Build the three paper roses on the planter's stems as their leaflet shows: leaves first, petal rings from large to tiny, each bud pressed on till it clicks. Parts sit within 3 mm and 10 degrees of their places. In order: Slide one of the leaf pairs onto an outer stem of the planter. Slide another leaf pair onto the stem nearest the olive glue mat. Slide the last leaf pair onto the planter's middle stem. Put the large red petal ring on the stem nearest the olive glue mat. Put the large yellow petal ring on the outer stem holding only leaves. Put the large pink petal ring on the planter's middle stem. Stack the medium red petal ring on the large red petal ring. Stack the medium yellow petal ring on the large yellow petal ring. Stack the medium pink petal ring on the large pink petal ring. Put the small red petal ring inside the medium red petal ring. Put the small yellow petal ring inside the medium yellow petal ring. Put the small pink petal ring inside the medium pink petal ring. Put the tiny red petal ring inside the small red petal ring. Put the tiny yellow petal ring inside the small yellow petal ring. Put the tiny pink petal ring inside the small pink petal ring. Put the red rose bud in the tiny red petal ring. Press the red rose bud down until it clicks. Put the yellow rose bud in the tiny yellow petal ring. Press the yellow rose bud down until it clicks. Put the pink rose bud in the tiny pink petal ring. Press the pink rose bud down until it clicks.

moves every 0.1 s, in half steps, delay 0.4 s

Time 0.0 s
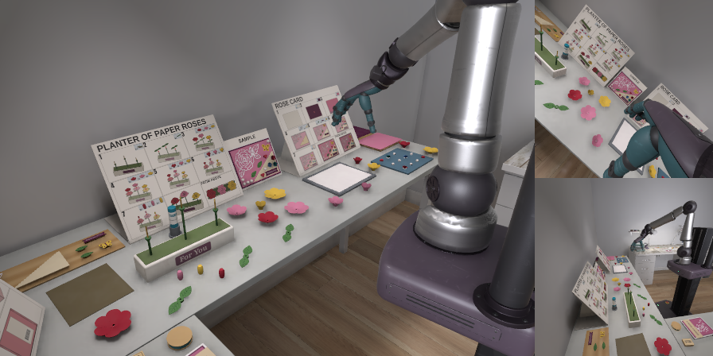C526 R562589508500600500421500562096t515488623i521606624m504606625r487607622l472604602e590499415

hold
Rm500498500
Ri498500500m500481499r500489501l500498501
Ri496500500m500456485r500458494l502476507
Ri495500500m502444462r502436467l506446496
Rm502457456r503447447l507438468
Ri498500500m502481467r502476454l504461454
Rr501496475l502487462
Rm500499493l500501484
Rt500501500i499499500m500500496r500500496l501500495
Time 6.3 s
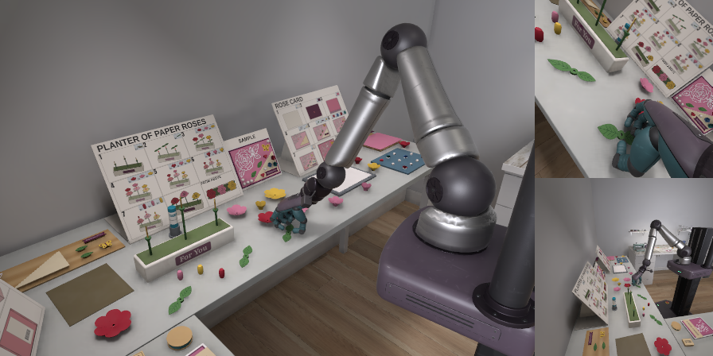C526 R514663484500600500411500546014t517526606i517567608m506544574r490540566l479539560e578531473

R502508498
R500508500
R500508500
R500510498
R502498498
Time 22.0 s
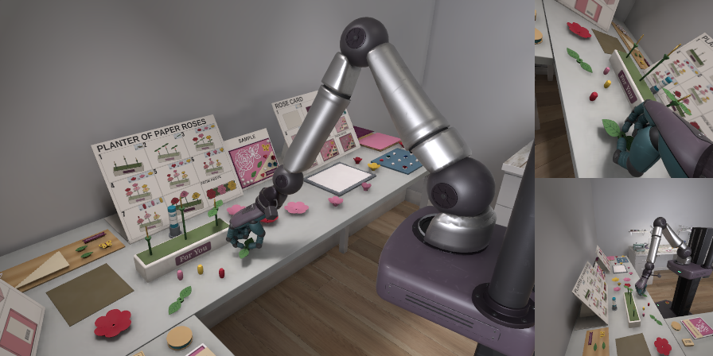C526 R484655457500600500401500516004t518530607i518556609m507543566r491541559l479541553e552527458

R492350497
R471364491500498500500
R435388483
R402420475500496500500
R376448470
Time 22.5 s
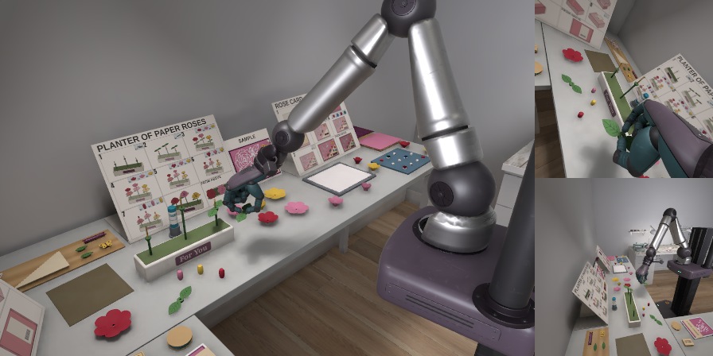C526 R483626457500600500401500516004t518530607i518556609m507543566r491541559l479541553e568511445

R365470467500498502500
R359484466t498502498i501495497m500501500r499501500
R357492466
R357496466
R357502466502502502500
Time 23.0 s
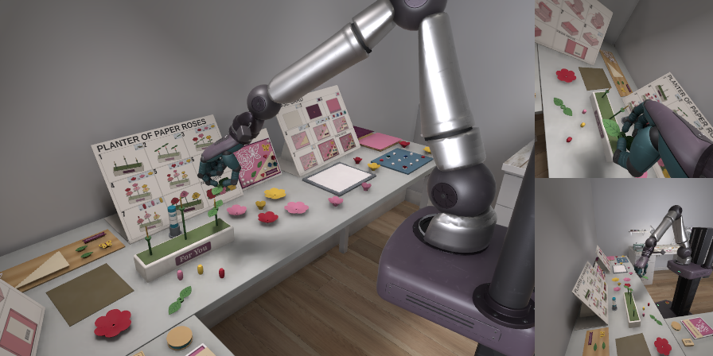C526 R467608454501600500401501514004t518530607i518556609m507543566r491541559l479541553e569507436

R359508464
R381530469502504502500
R414562478
R453580489
R480578496
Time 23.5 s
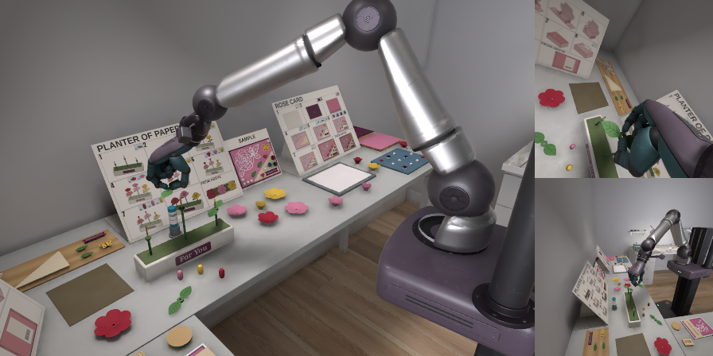C526 R439607448500600500401500514005t517530607i518556609m507544566r490541559l479541553e548516436

R494556499
R500532500
R502514500500500502500
hold
hold
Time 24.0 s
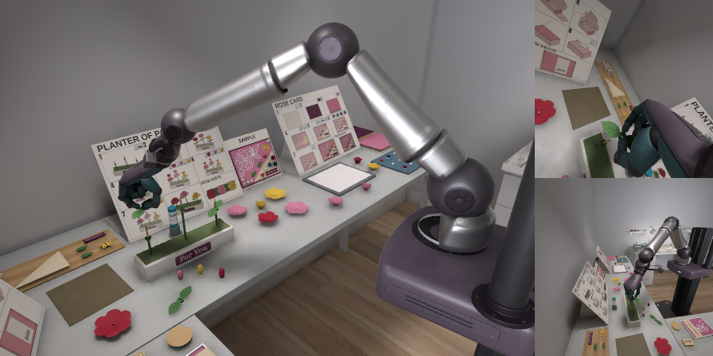C526 R424619445500600500401500516005t517530607i518556609m507544566r490541559l479541553e532527433

hold
hold
hold
R504496500
hold
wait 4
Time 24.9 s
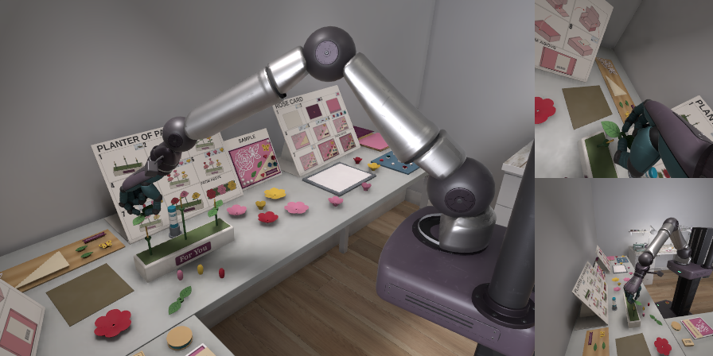C526 R424622444499600500401499516005t517530607i518556609m507544566r490541559l479541553e530529434

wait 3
R504506500498504502500
R504516500498508502500
R504524500498512502500
R504526500498514502500
R502524500
R504522500
R504518500
R504514500
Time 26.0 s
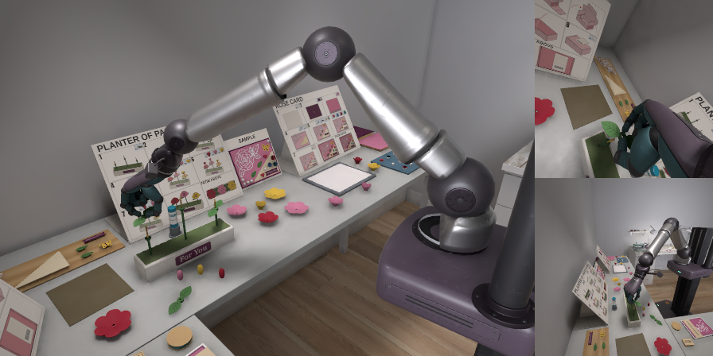C526 R424624445498600499402499519005t517530607i518556609m507544566r490541559l479541553e530529433

R502512500
R502512500
R502518500
R502522500
R502528500
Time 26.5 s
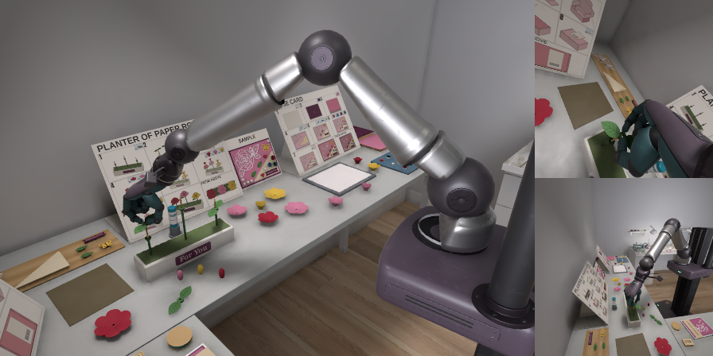C526 R424628444498600499403498523005t517530607i518556609m507544566r490541559l479541553e528530431

R502530500
R504530500
R504526500
R504518500
R502510500
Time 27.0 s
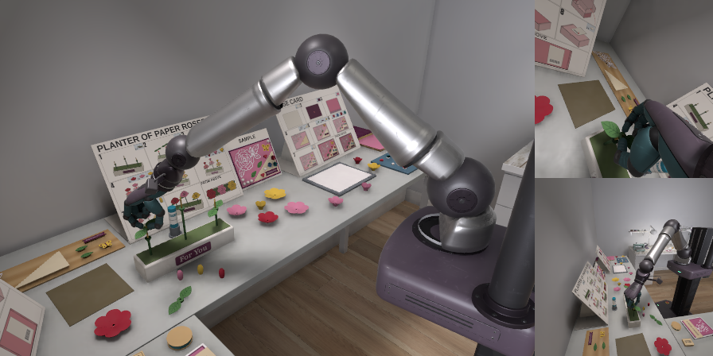C526 R424632444498600499403498523005t517530607i518556609m507544566r490541559l479541553e526532431

hold
hold
Rt500502500i501494497
hold
Rt500501499i501496497
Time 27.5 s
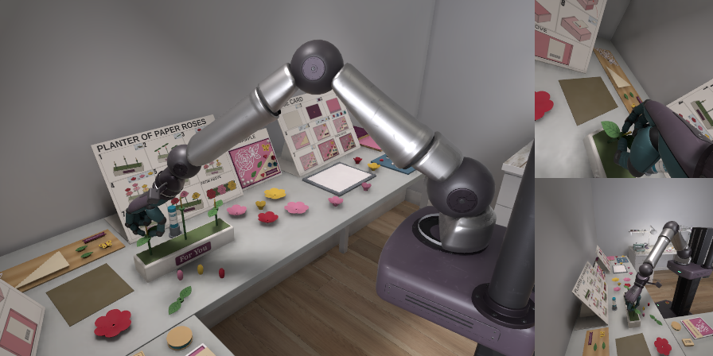C526 R424637445498600499403498523005t517530607i518556609m507544566r490541559l479541553e524534431

Rt500500499i500499499
Rt500499499i500501500
Rt500496500i500504500
Rt499494501i499506500
Rt500496500i499510500m500499503r500500502l500499502
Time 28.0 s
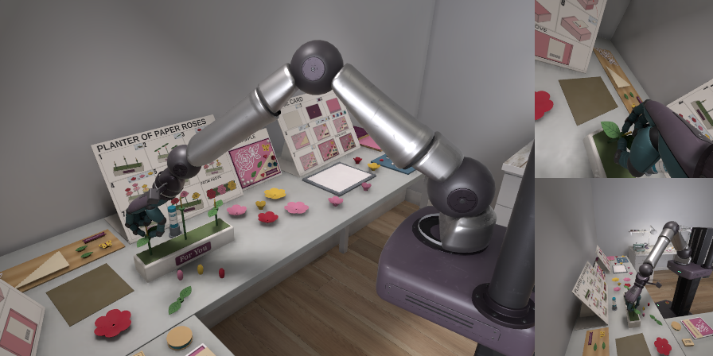C526 R424637445498600499403498523005t517531608i518556609m507544566r490541559l479541553e524535431

Rt500500499m500499505
Rm500500506
Rm500500505r500500502l500500502
Ri500500499r500500502
Rr500500502
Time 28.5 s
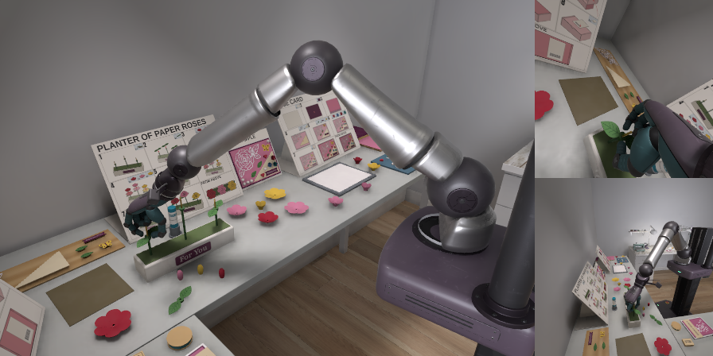C526 R424638445498600499403498523013t516525608i518562608m507544567r490541559l479541554e524535431

Rr500500502l500500502
Rr500500502
Rr500500502
hold
R502494500i500501500r500499501l501499501
R502474500r500499501
R502446500
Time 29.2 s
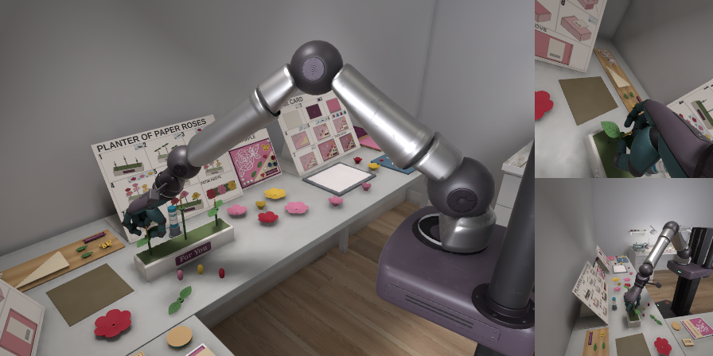C526 R424637445498600499403498523013t517527606i518567607m507543574r490541564l478540558e524535431

R502410500
R504382498
R511364493500502500500
R520362482
R545394453500506498500
R568442427500510498500
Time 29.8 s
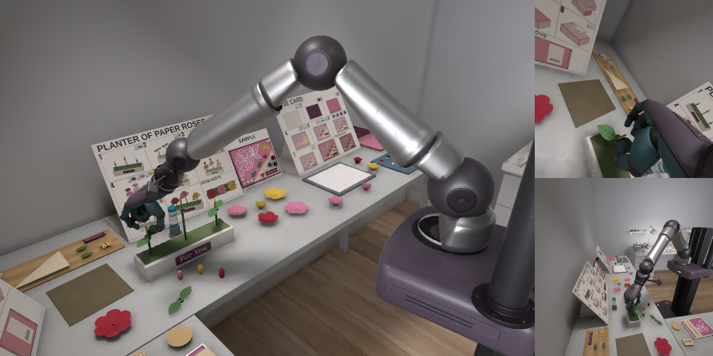C526 R424631444498600499403498523014t517527606i517568607m507543574r490540566l479539559e527532431

R578506416500510498500
R573560421500510498500
R559602436
R550626449500506498500
R543638456
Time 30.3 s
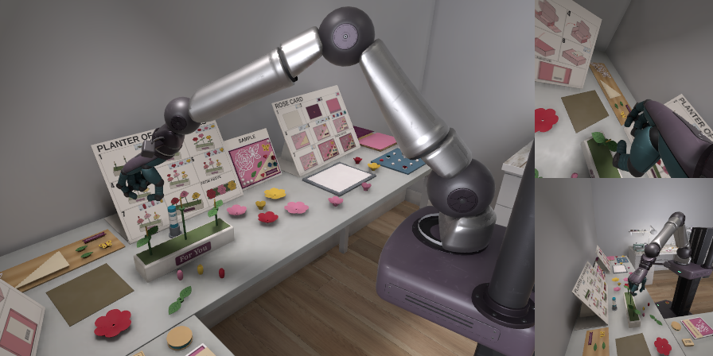C526 R428610440498600499403498525014t517527606i517568607m507543574r490540566l479539559e537519424

R541640458502504498500
R539636460
R536628464502504500500
R529604471
R522578478500502500500
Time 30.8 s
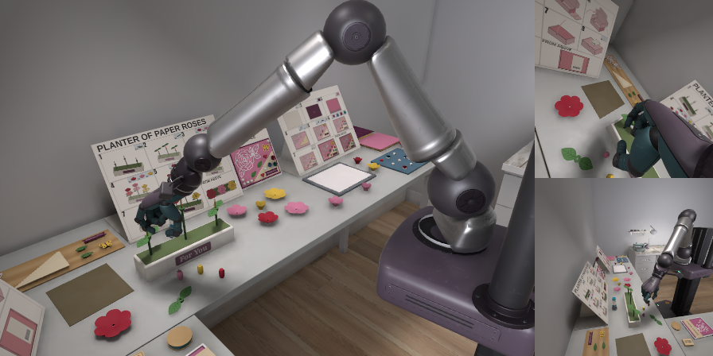C526 R440627425499600499405499531014t517527606i517568607m507543574r490540566l479539559e535518410

R515546488
hold
hold
hold
hold
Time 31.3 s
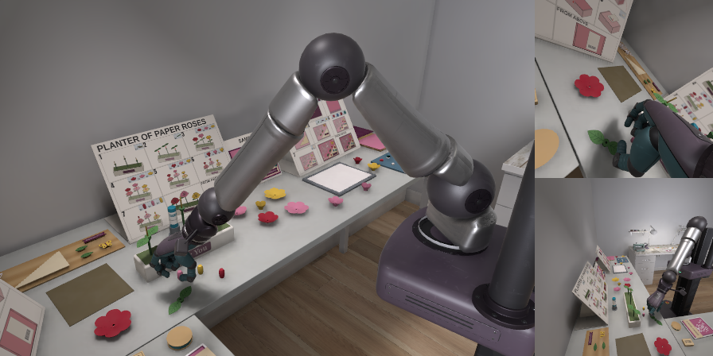C526 R446649419500600500405500533014t517527606i517568607m507543574r490540566l479539559e525529396

R502518500
R502536500
R502546500
R502542500
R502534500
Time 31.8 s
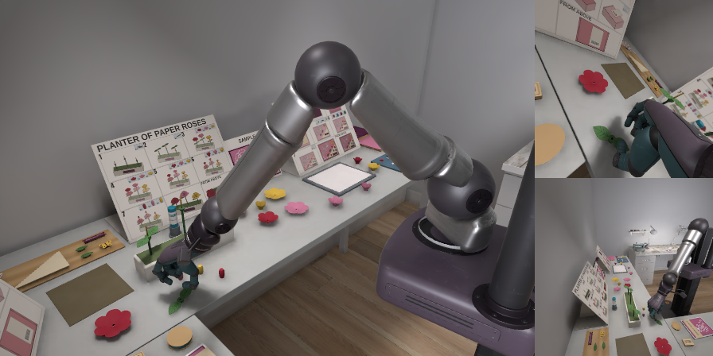C526 R447654418500600500406500533014t517527606i517568607m507543574r490540566l479539559e524531394

R502528502
R502520500
R502510500
hold
hold
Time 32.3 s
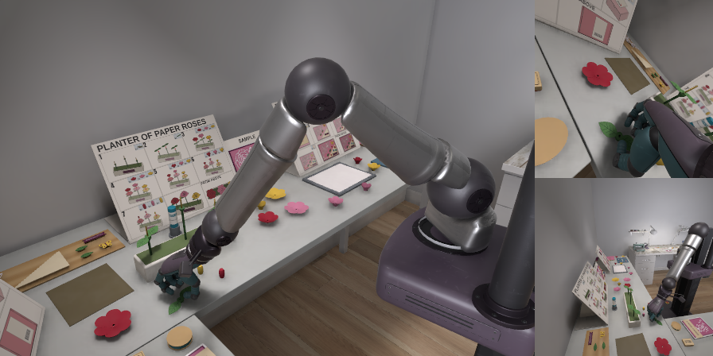C526 R447662418500600500406500533014t517527606i517568607m507543574r490540566l479539559e520536392

hold
Rt501505500i500495500
hold
hold
Ri501495500
Ri501495500
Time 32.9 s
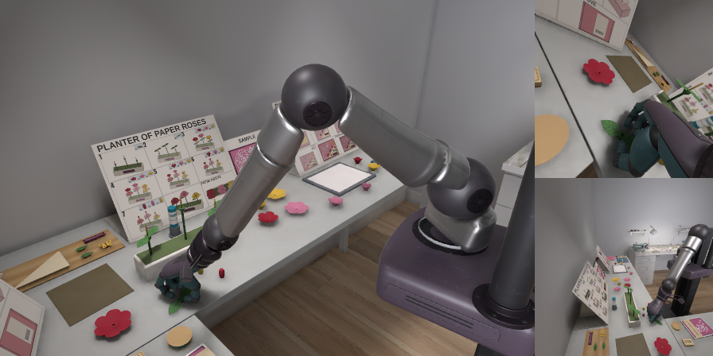C526 R447664418500600500406500533014t517527606i517568607m507543574r490540566l479539559e519539392

Rt500497500
Rt499496500i500495500
Rt500496500i500495500
Rt500498500i500495500
Ri501495500
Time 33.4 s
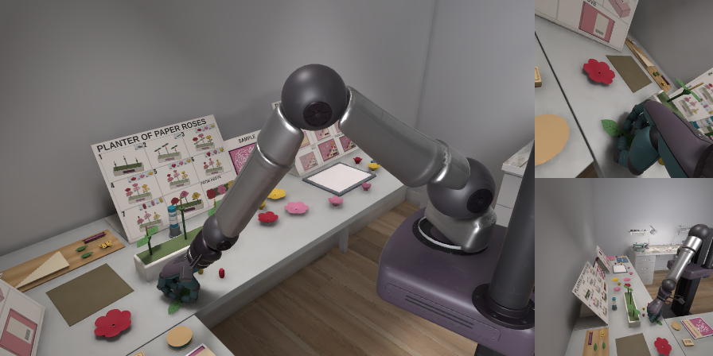C526 R447664418500600500406500533005t518532606i518560608m507543574r490540566l479539559e519539392

Rt500501500i500499500
Rt500504499i500498498m500500498r500500498l500500498
Rm500500497r500500497
Rt500504499i501497498m500500497l501500497
Rm500500497r500500497
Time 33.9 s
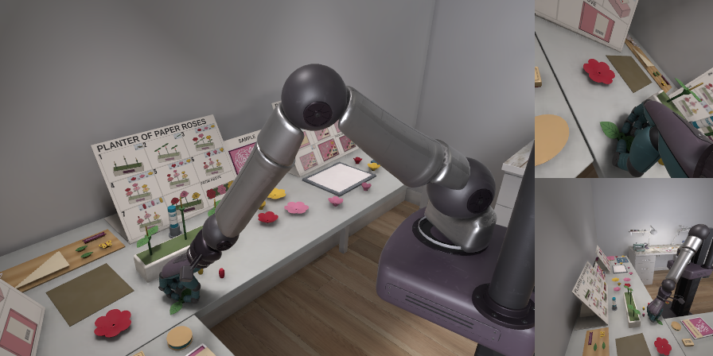C526 R447664418500600500406500533006t517527607i519554608m507543574r490540566l479539559e519539392

Rm500500497r500500497l501501498
Rm500500497l500501498
hold
Rm500501498r500501498l500501498
R502490502
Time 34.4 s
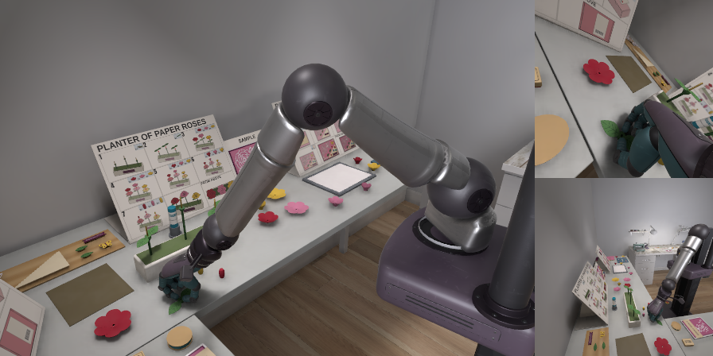C526 R447664418500600500406500533004t518530607i519556609m507543570r490540562l479539556e519538392

R502474502
R502444502
R504410500
R502382500
R502364500
R502354500
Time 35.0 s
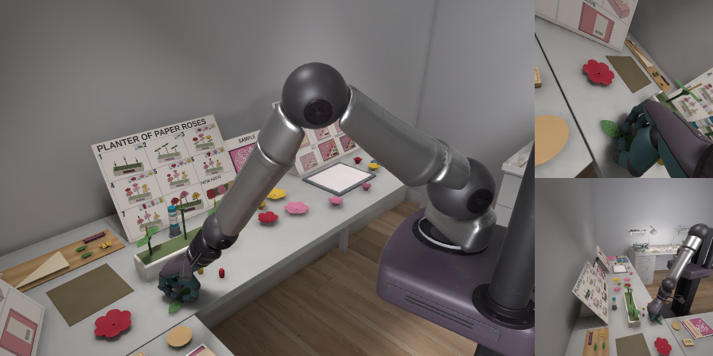C526 R447663418500600500406500533005t518530607i519556609m507544567r490541559l479541553e519538392

R502350500
R503350512500504500500
R501356530500508500500e576442545
R498368556500516500500e561456545
R493386584500524500500e544470541
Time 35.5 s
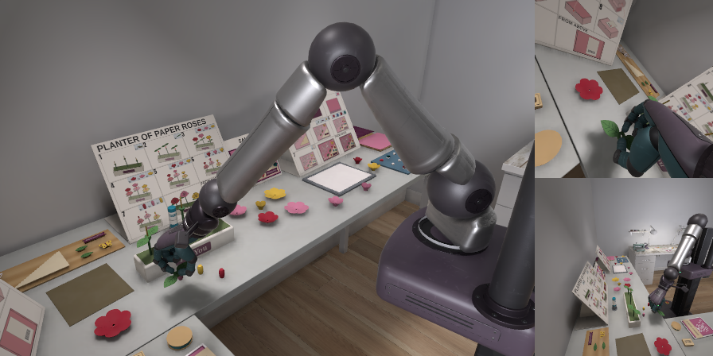C526 R447641418500600500406500533005t518530607i519556609m507544567r490541559l479541553e531523397

R490410610500522500500e523484547
R490440630500510500500
R489466636500494500500
R489484634500478500500
R491494620500466502500
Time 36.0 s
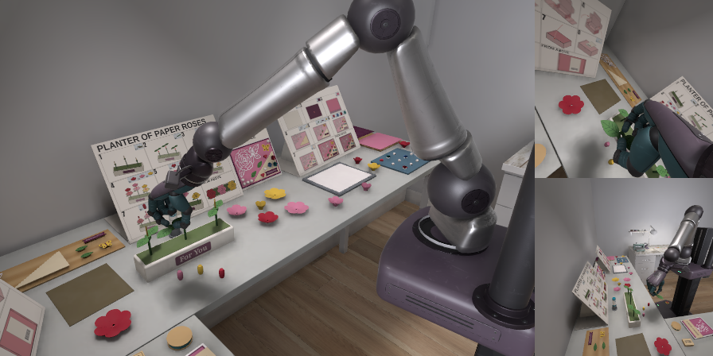C526 R447614425499600500408500540005t518530607i519556609m507544567r490541559l479541553e545512405

R493498604500460502500
R495506582500464502500
R498518556
R500522532
R500516514498496502500
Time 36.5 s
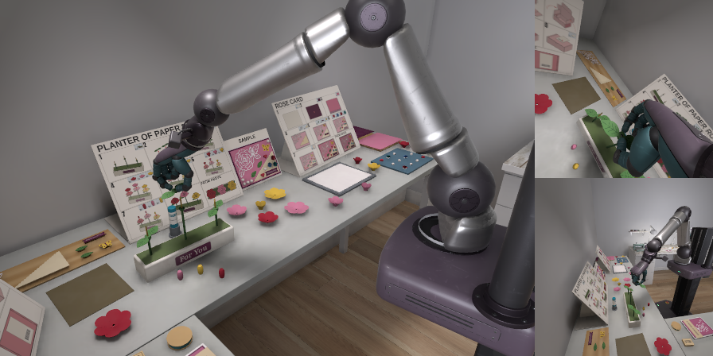C526 R444607450500600500407500536005t518530607i519556609m507544567r490541559l479541553e546513423

R501508506
R502502504500500502500
hold
hold
hold
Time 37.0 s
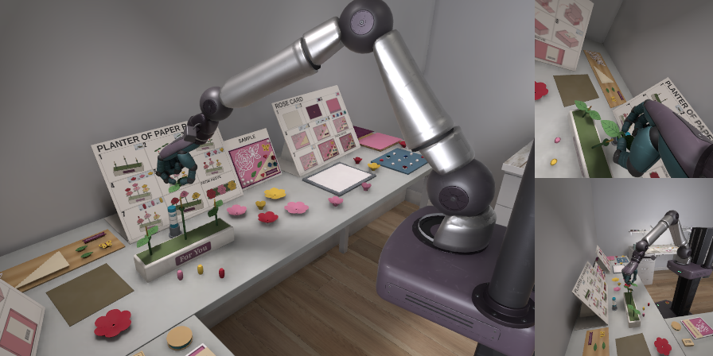C526 R443610461500600500402500521005t518530607i519556609m507544567r490541559l479541553e547517438

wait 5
R504512498500500498500
R504524498502500496500
R502532498503500494500
R502528500
R502522500
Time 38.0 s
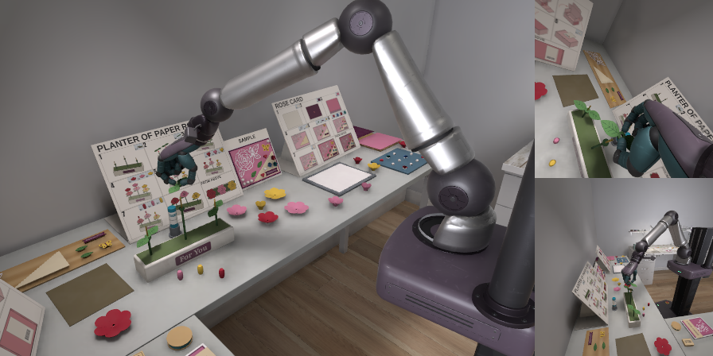C526 R443611461499600500402499521005t518530607i519556609m507544567r490541559l479541553e547517438

R502516498
R504516498
R504516500
R504518500
R502522500
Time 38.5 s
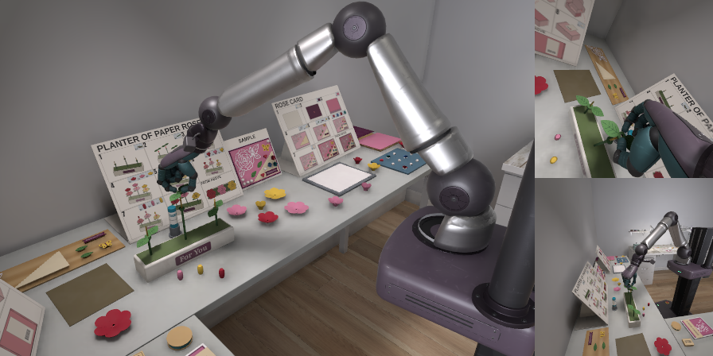C526 R443616461502600501402502521005t518530607i519556609m507544567r490541559l479541553e544519438

R502528500
R502532500
R504532500
R504530500
R504520500
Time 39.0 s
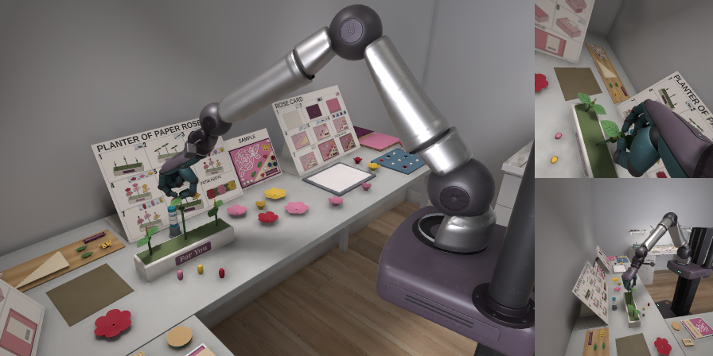C526 R443620461502600501402502521005t518530607i519556609m507544567r490541559l479541553e543520438

hold
R502502500
hold
hold
Rt500501499i500498499
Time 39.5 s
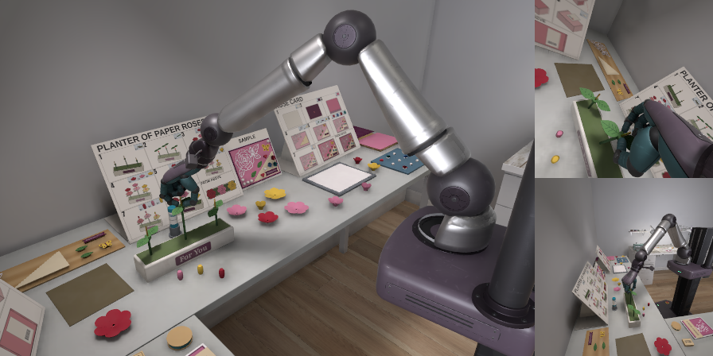C526 R443626461502600501402502521005t518530607i519556609m507544567r490541559l479541553e540523440

Rt500501500i500499500
Rt500498500i500502500
Rt500495501i500505500
Rt499491499i499512499m500500502r500500502l500499501
Rt499497499m500499504r500499503l500498503
Rt500501499i499506499m500499505r500498503
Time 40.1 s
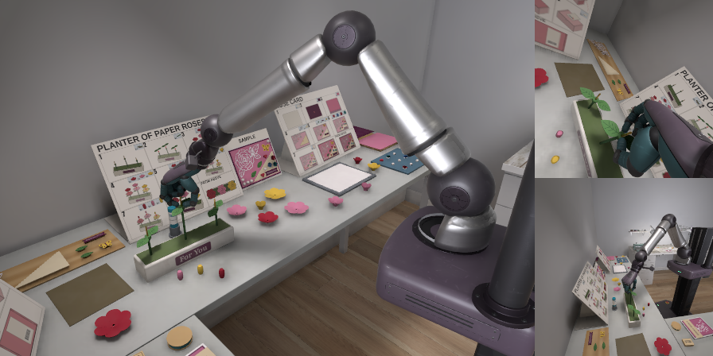C526 R443626461502600501402502521005t518530608i519556609m507544567r490541559l479541553e540523440

Rm500499505r500499503l501498503
Rt500502500l501499502
Rr500500502
Rm500500501r500500502l500500501
hold
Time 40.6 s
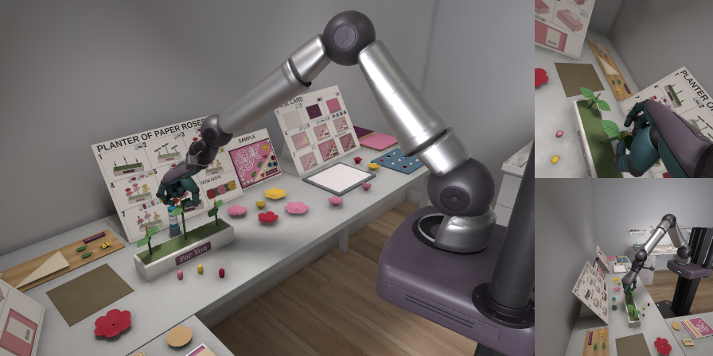C526 R443626461502600501402502521015t517526607i518567608m507543571r490539562l478539556e540523440

Rr500501501l500501501
Rr500501501
Rl500501501
R502488500
R502472500l500500501
R502450500
R504430500
R504424500
R504430500
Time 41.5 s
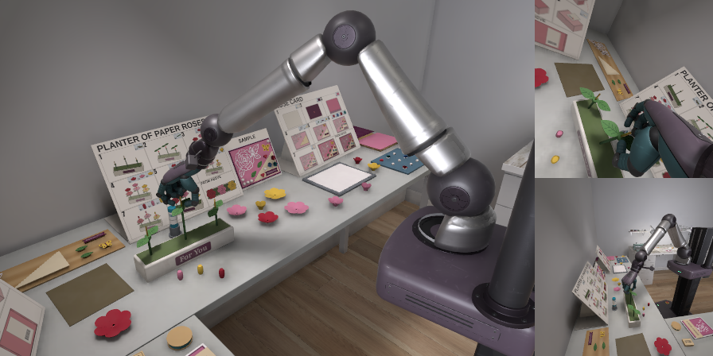C526 R443626461502600501402502521013t517527607i518567608m507543574r490540566l479539559e540523440

R502448500
R502468500
hold
hold
hold
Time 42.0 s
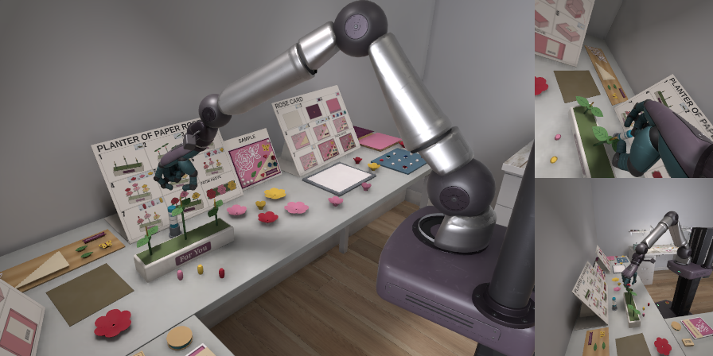C526 R443613461502600501402501521013t517527607i518567608m507543574r490540566l479539560e545519438

hold
Rt500499501i499501502
Rt501494509i498508511
Rt500480516i497523517
Rt499470516i498531514
Rt498470508i500526505
Rt499479501i501513500
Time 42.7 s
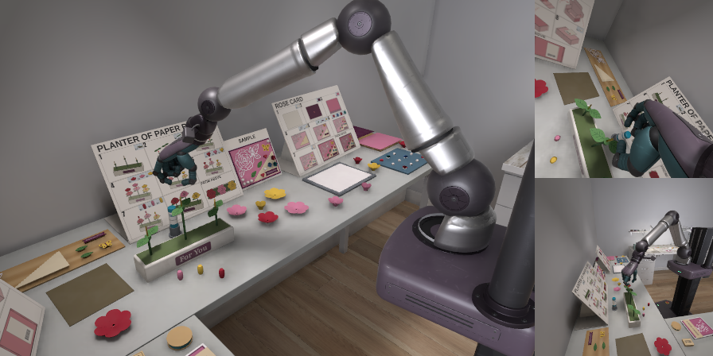C526 R443611461502600501402502521013t517527607i518567608m507543574r490540566l479539560e546517437

Rt499490498i501507498
Rt499495499
hold
hold
hold
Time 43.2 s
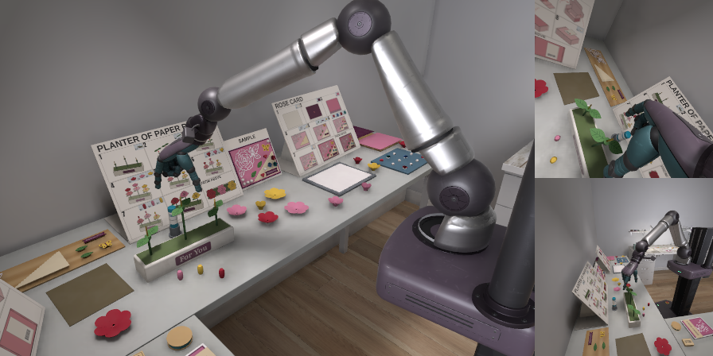C526 R443611461502600501402502521067t516491624i515603625m507543574r490540566l479539560e546517437

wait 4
R494492479500496500500t500510501i500495500
R483484456500490500500
R468478424500480500500i500497500
R459474399500474502500t500506500
R451480380500468502500
R446488369500466502500i500506498
